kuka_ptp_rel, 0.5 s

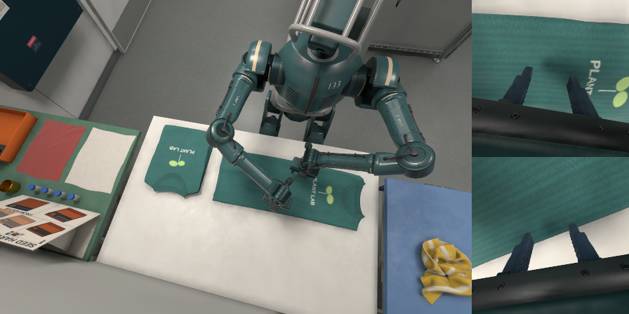R joints 92 13 -114 80 -83 69 -105, 489 -42 873, -2 -1 -100, 18 98 -2, 54. L joints 102 17 -125 117 88 -56 87, 330 49 871, -2 -1 -100, 18 98 -1, 54. Torso joints 415. Base. Camera 672 -107 1886, -33 -14 -93, -23 97 -6

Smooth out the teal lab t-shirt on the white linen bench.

R: PTP_REL {A1 -1.99, A2 -5.60, A3 0.59, A4 -2.37, A5 -1.85, A6 -1.32, A7 -5.35}
L: PTP_REL {A1 -2.45, A2 -9.91, A3 1.46, A4 -0.80, A5 -3.52, A6 -1.29, A7 20.05}
SET_torso({t1 2.1})
